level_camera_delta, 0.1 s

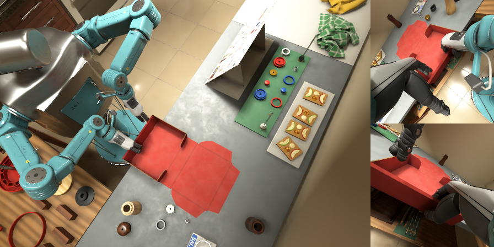R -326 964 264, 21 98 5, 76 -13 -63, 17, tips 16 34 123, 21 64 125, 4 67 125. L -309 852 394, -26 92 29, -64 -39 66, 96, tips 15 12 123, 21 -104 125, 4 -106 125. Base. Camera 984, -9 93 35, 100 10 0

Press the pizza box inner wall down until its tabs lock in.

R500500500503500504483t501511497i499490497m500494498 L500501500500500500499t500500500i500499500m500500500 B500500500
